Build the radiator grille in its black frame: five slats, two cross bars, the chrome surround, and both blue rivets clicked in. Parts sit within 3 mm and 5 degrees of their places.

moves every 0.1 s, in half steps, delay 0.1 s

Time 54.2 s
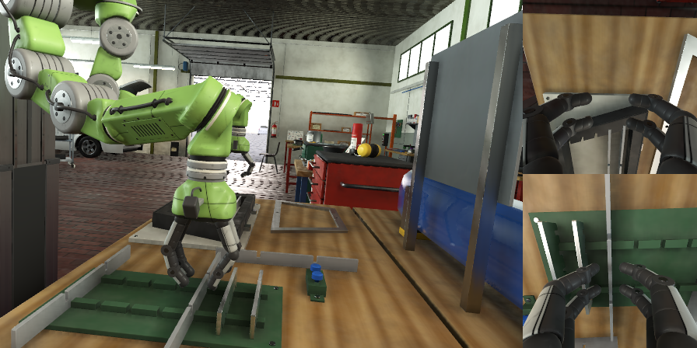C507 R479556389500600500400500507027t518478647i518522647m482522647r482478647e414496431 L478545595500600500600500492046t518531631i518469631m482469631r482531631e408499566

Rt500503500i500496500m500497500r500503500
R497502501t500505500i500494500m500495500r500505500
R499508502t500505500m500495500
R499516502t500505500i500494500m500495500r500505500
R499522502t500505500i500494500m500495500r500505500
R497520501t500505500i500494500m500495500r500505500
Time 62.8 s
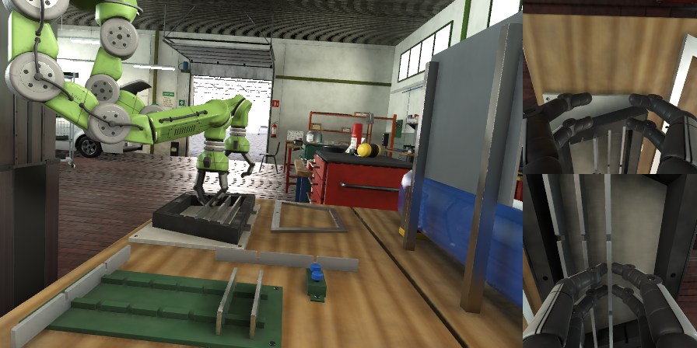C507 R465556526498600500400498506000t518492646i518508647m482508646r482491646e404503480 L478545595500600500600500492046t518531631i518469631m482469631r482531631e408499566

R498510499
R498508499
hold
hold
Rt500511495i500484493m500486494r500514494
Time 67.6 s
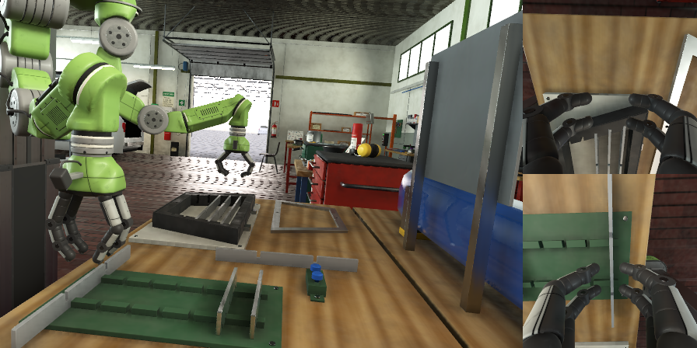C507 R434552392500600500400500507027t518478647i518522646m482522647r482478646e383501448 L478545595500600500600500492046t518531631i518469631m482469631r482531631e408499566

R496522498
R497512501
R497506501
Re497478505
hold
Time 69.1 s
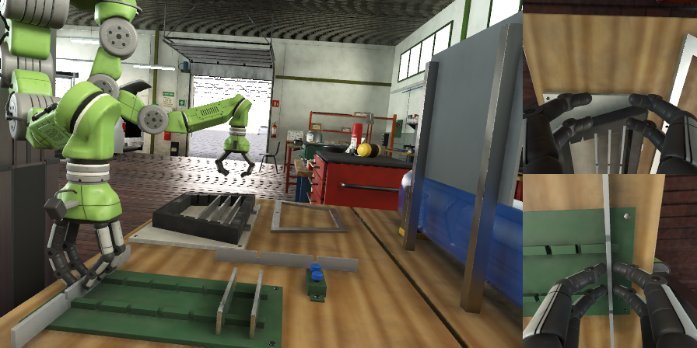C507 R434561392501600500400501508005t518490647i518511647m482511647r482489647e382502449 L478545595500600500600500492046t518531631i518469631m482469631r482531631e408499566

Rt500501500i500495500m500494500r500505500
Rt500502499i500499499m500498499r500501499
Rt500507496i500492496m500491495r500508496
R498496499t500513494i500485493m500484492r500515492
R498490499t500515493i500480490m500479489r500520490
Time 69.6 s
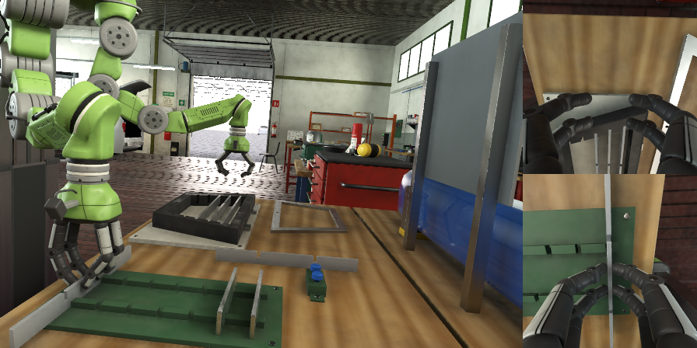C507 R434561392501600500400501508001t518492646i518509646m482509647r482491646e382502449 L478545595500600500600500492046t518531631i518469631m482469631r482531631e408499566

R497476501m500480490
R499462502
R500456500
R498458499
R497470501
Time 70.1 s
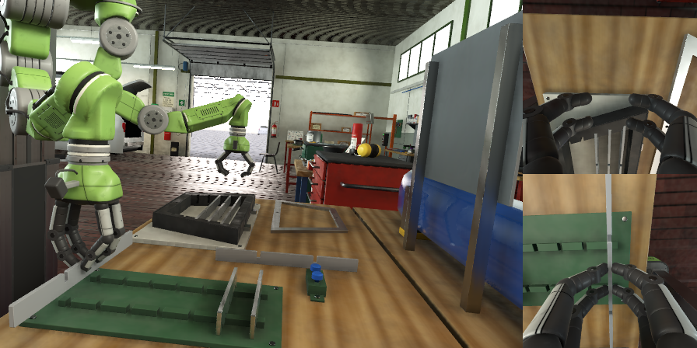C507 R434552392501600499400501508000t518492646i518509646m482508646r482492646e382499449 L478545595500600500600500492046t518531631i518469631m482469631r482531631e408499566

R498482499
hold
R498498499
hold
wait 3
R498500504
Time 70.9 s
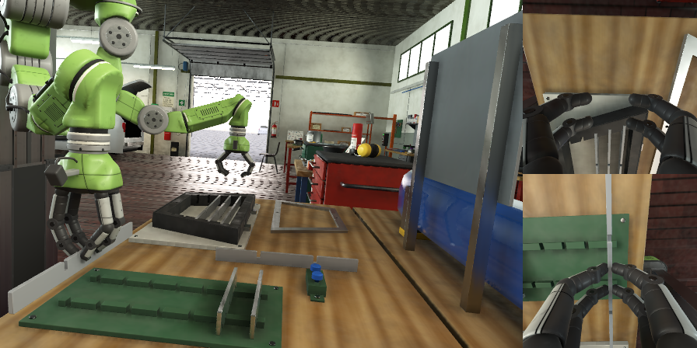C507 R434550392501600500400501508000t518492646i518509646m482508646r482492646e382498449 L478545595500600500600500492046t518531631i518469631m482469631r482531631e408499566

hold
hold
hold
R500492500
R504486502
R522482514
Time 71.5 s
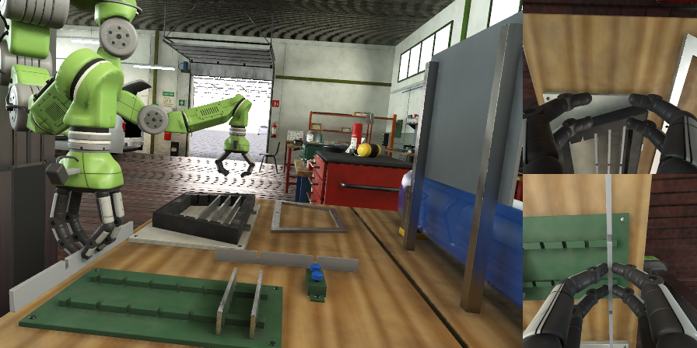C507 R435548393501600500400501508000t518492646i518509646m482508646r482492646e382497449 L478545595500600500600500492046t518531631i518469631m482469631r482531631e408499566

R544482528
R568488543501500498500
R584496555
R590498561500500496500e534500495
R586500564
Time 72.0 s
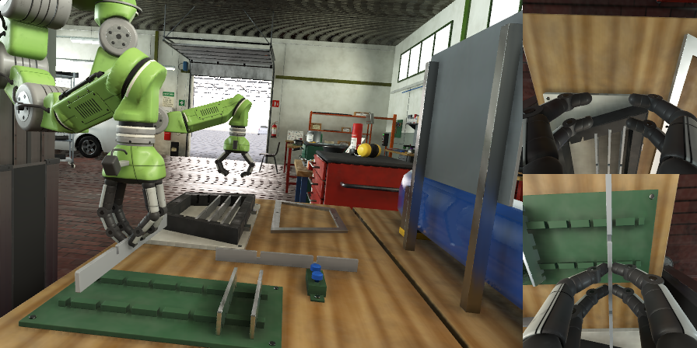C507 R454546405501600500400501508000t518492646i518509646m482508646r482492646e389497447 L478545595500600500600500492046t518531631i518469631m482469631r482531631e408499566

R579498564500500496500
R573498563500500496500
R568498563501498494500
R564498563
R559498565500500496500
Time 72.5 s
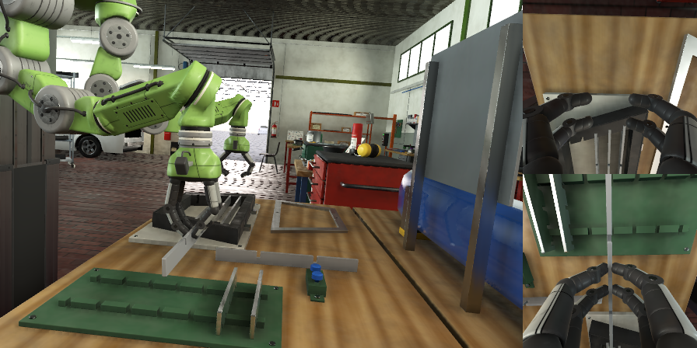C507 R474546422504600499400504507000t518492646i518509646m482508646r482492646e400497448 L478545595500600500600500492046t518531631i518469631m482469631r482531631e408499566

R554498565500500496500
R547498565500500496500
R542498565500500496500
R535498566
R529498565503500495500
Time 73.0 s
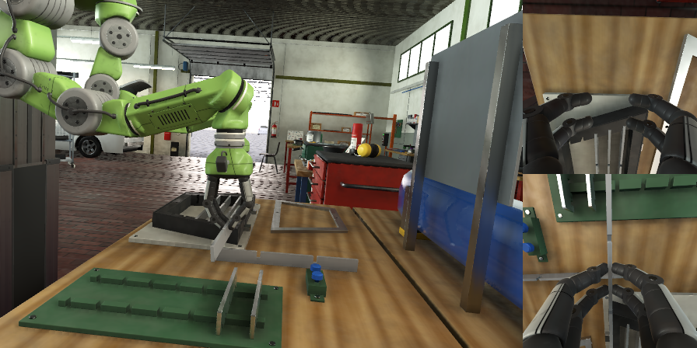C507 R487546440506600499400506507000t518492646i518509646m482508646r482492646e408497452 L478545595500600500600500492046t518531631i518469631m482469631r482531631e408499566

R525498565
R519498567500500496500
R515498567
R508498567500500496500
R505496568
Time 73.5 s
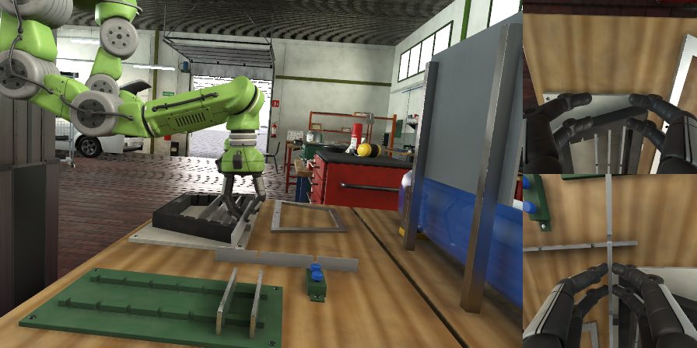C507 R493546458510600499401510507000t518492646i518509646m482508646r482492646e411498458 L478545595500600500600500492046t518531631i518469631m482469631r482531631e408499566

R499498567502498496500
R491500568
R486500569501500498500
R482498569500500496500
R477498569
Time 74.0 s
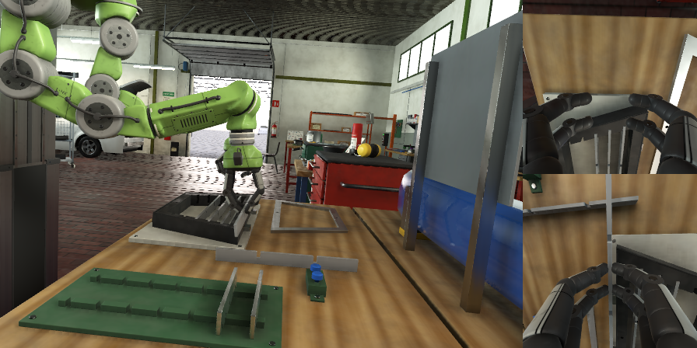C507 R491546478512599499401512507000t518492646i518509646m482508646r482492646e409500464 L478545595500600500600500492046t518531631i518469631m482469631r482531631e408499566

R471498568501500498500
R466498568501500498500
R461498570502500496500
R454498571
R449498570501498498500
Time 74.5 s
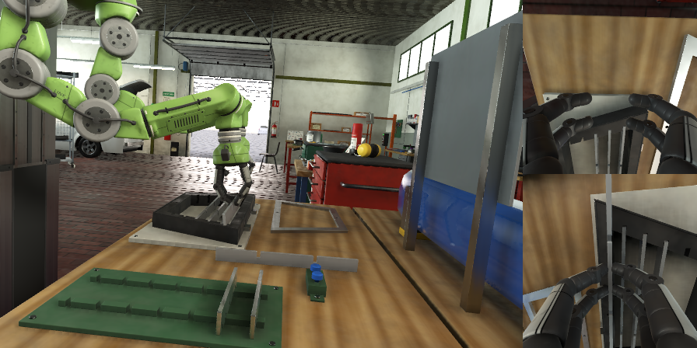C507 R482546497515599499401515507000t518492646i518509646m482508646r482492646e403502469 L478545595500600500600500492046t518531631i518469631m482469631r482531631e408499566

R445500570499498497500
R440500570
R438498567501500498500
R441498561
R443500553501500498500
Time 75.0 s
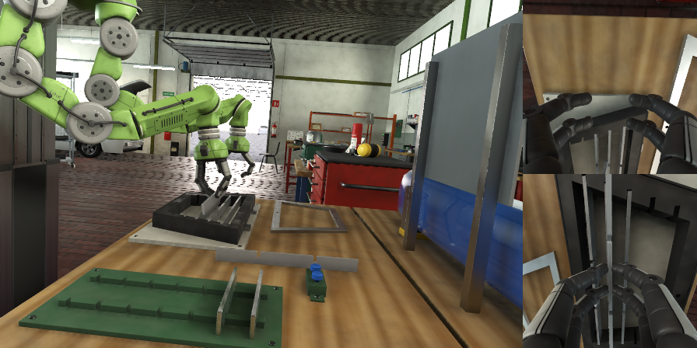C507 R467546516517598498402517506000t518492646i518509646m482508646r482492646e396504473 L478545595500600500600500492046t518531631i518469631m482469631r482531631e408499566

R449500545
R456500536
R468502526i500480490r500518492
R477506517
R486510509501500498500
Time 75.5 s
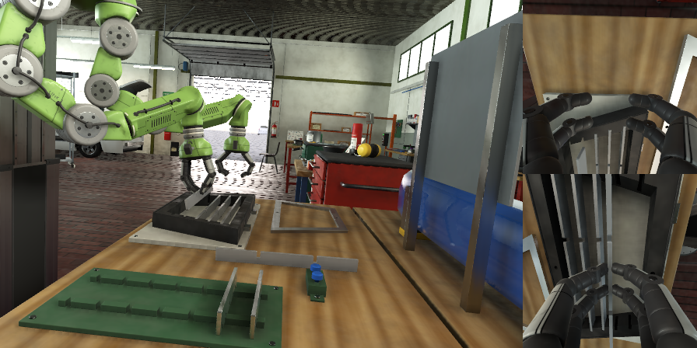C507 R457547526518598498402518506000t518492646i518509646m482508646r482492646e392505474 L478545595500600500600500492046t518531631i518469631m482469631r482531631e408499566

R492514503
R496512500
R498506499
hold
hold
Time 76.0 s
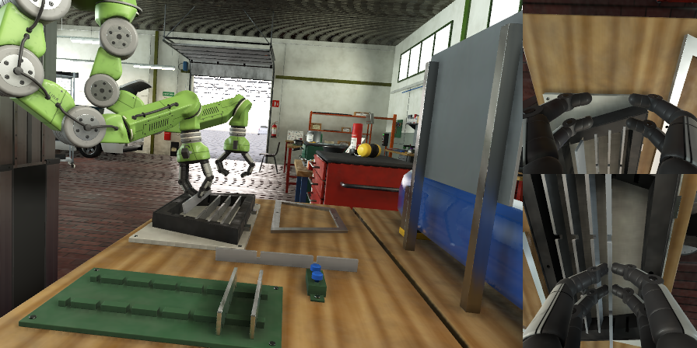C507 R456550526519598498402519506000t518492646i518509646m482508646r482492646e391506474 L478545595500600500600500492046t518531631i518469631m482469631r482531631e408499566

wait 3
R497498496
hold
R497498496
hold
hold
R498504499
R498510499
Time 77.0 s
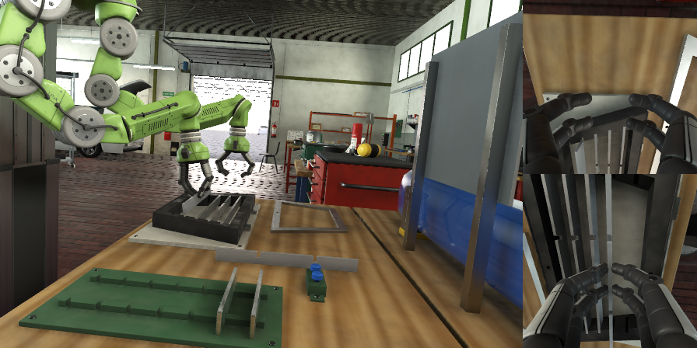C507 R456550526519598498402519506000t518492646i518509646m482508646r482492646e391506474 L478545595500600500600500492046t518531631i518469631m482469631r482531631e408499566

R496510498
R496506498502498501500e502514501
R498504499e504512502
R499502502e504504502
R497500501e500498500
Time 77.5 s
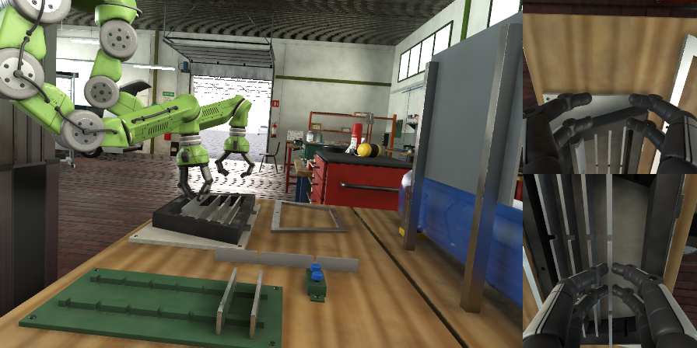C507 R456552526518598499402518506000t518492646i518509646m482508646r482492646e391508474 L478545595500600500600500492046t518531631i518469631m482469631r482531631e408499566

R494500499e500500500
R495500497501500503500e504500502
R498502499502500510500e512496507
R501502498501500516500
R504504497500500521500
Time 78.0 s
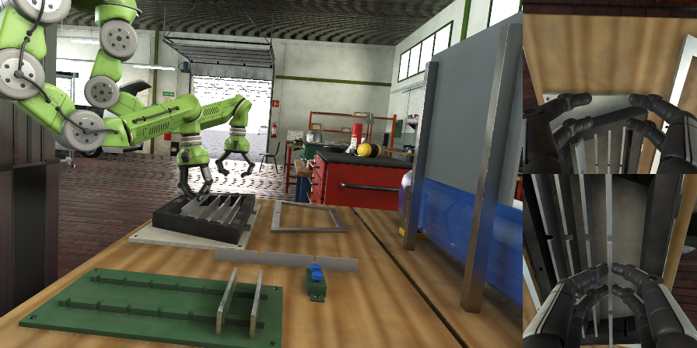C507 R456553526513599500401513506000t518492646i518509646m482508646r482492646e393507475 L478545595500600500600500492046t518531631i518469631m482469631r482531631e408499566

R505506498502500522500
R505508498501500519500
R502512496502500510500
R499516497501500503500
R496516498
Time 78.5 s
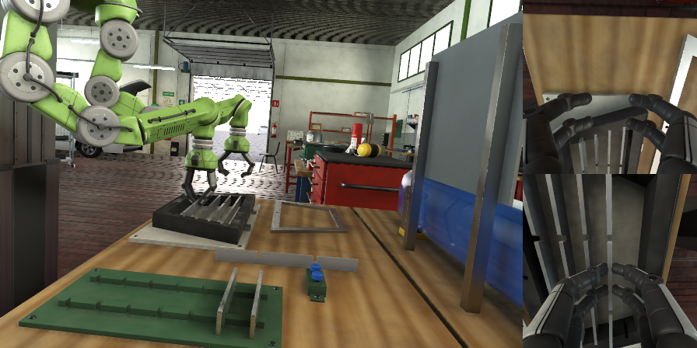C507 R457556526498600500400498506000t518492646i518509646m482508646r482492646e399506477 L478545595500600500600500492046t518531631i518469631m482469631r482531631e408499566

R498512499
R498508499
R498504499r500519490
hold
hold
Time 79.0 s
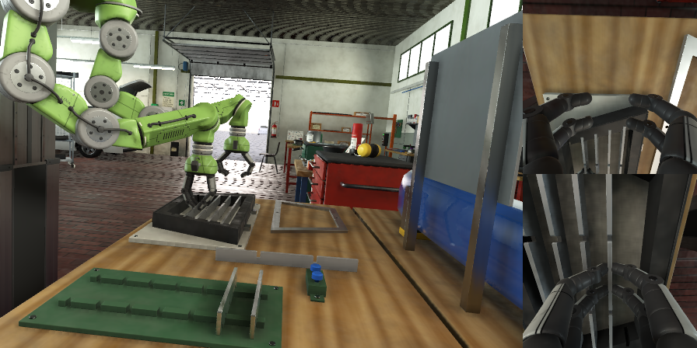C507 R457558526499600500400499506000t518492646i518509646m482508646r482492646e399506477 L478545595500600500600500492046t518531631i518469631m482469631r482531631e408499566

Rt500507498i500489496m500490496r500510496
R499498497t500499500i500499500m500499500r500500501
Ri500501500m500501500r500499500
R498498499t500499499i500501499m500501499r500499499
R496492498t500499499i500502499m500502499r500498499
R497482496t500498500i500502500m500502500r500498500
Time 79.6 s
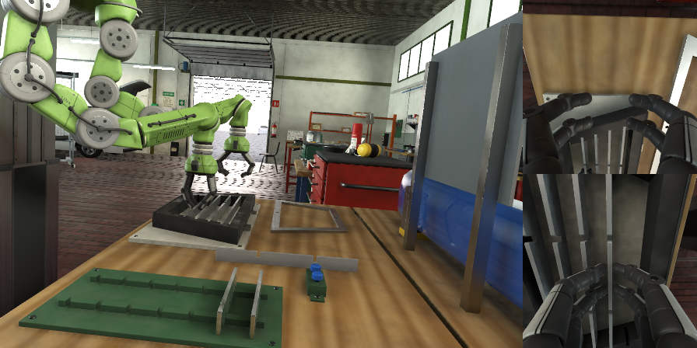C507 R457558526498600500400498506005t518490646i518511646m482511646r482489646e399506477 L478545595500600500600500492046t518531631i518469631m482469631r482531631e408499566

R499466497t500491500i500508500m500508500r500492500
R502458492500504500500t500489500i500510500m500511500r500489500
R515464476500512500500t500491500r500491500
R529478459500522500500
R540488442500530500500
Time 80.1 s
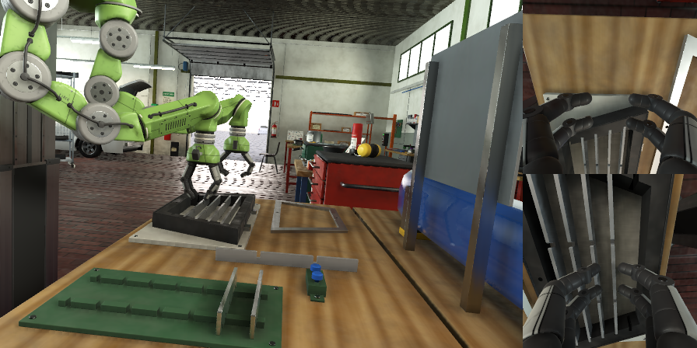C507 R460549521499600501401499515026t518478647i518521646m482521646r482479646e400503476 L478545595500600500600500492046t518531631i518469631m482469631r482531631e408499566

R548496430499536502500
R550500427499538502500
R550500427498538499500
R550498427498538499500
R550498427498540499500
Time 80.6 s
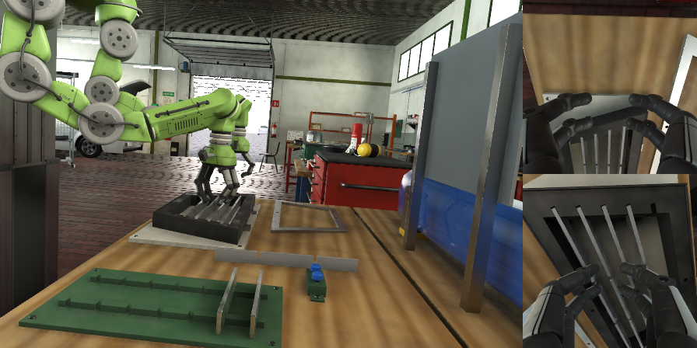C507 R474549502498600501412498548027t518478647i518522646m482522646r482478646e406503471 L478545595500600500600500492046t518531631i518469631m482469631r482531631e408499566

R550498427498540499500
R552498428499538497500
R553498426499538497500
R550500427498538499500
R550498427498538499500
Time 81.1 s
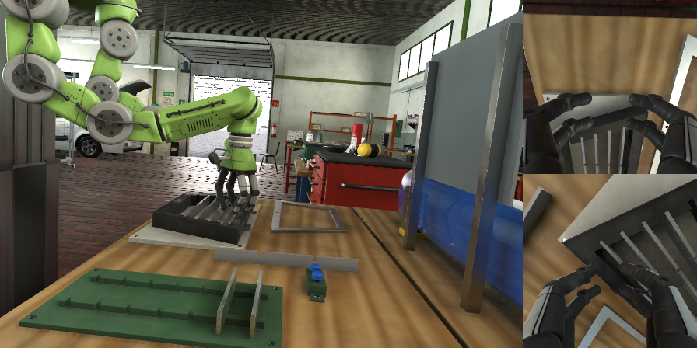C507 R489549482499600501436498577027t518478647i518522646m482522646r482478647e415502466 L478545595500600500600500492046t518531631i518469631m482469631r482531631e408499566

R550498427498538499500
R550498427499538497500
R550498427499538497500
R550498427498538499500
R549498429498538499500
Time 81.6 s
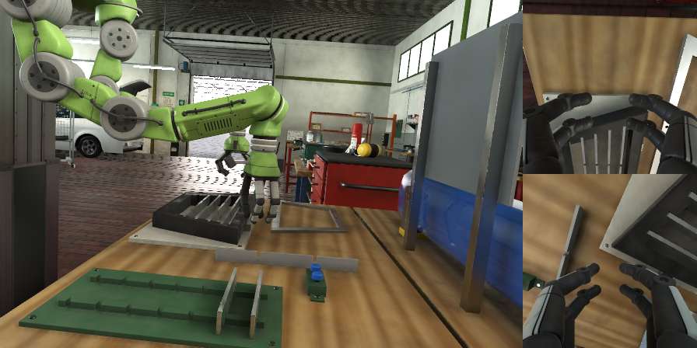C507 R503549463499600501467499594027t518478647i518522646m482522646r482478647e427498459 L478545595500600500600500492046t518531631i518469631m482469631r482531631e408499566

R547498432499536497500
R543498439499534497500
R537498447499530497500
R528500456499524497500
R519510467499516497500
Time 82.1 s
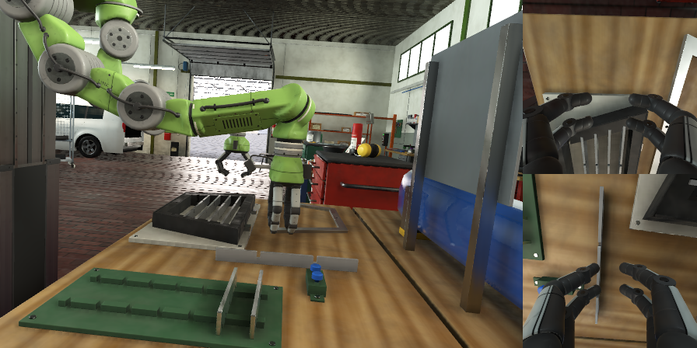C507 R514549447500600501496499600027t518478647i518522646m482522646r482478647e437491452 L478545595500600500600500492046t518531631i518469631m482469631r482531631e408499566

R515520476498512499500
R507530486
R504534493499504497500
R499528497
R498512499
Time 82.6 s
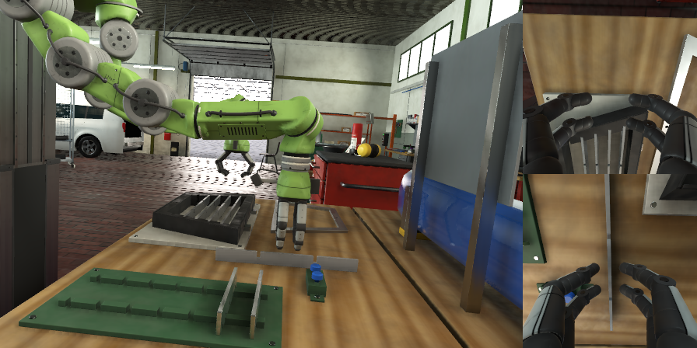C507 R517557443500600500503500600027t518478647i518522646m482522646r482478647e440491451 L478545595500600500600500492046t518531631i518469631m482469631r482531631e408499566

R496504500
hold
hold
R498498499
Rt500503500i500498500m500498500r500503500
R498502499t500505500i500496500m500495500r500505500
